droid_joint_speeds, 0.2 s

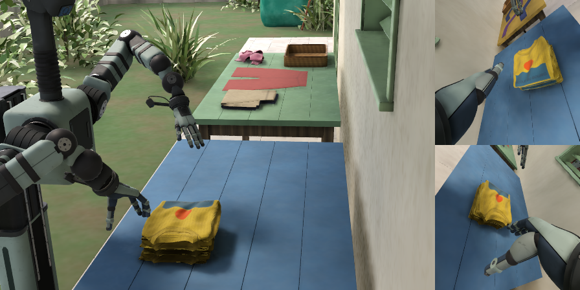R joints 165 96 44 136 76 -22 -94, 338 -281 1004, 0 0 -100, 57 82 0, 81, tips 12 -10 103, 17 87 105, 3 89 105, -10 90 102. L joints 160 58 31 134 35 -16 -68, 389 177 1035, 1 0 -100, -57 82 0, 25, tips 47 -87 63, 23 -121 81, 4 -128 86, -15 -120 85. Torso joints 723. Base. Camera 779 -1481 1640, -16 93 -34, 99 16 -4

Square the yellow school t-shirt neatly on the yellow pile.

[0.00, 0.00, 0.00, 0.00, 0.00, 0.00, 0.00, 0.00, 0.000, 0.000, 0.000, 0.000, 0.000, 0.000, 0.000, 0.000, 0.000, 0.000, 0.000, 0.000, 0.00, 0.00, 0.00, 0.00, 0.00, 0.00, 0.00, 0.48, 0.058, 0.187, 0.114, -0.013, 0.072, 0.058, -0.003, 0.071, 0.053, 0.009, 0.050, 0.047, 0.000, 0.000, 0.000, 0.00]
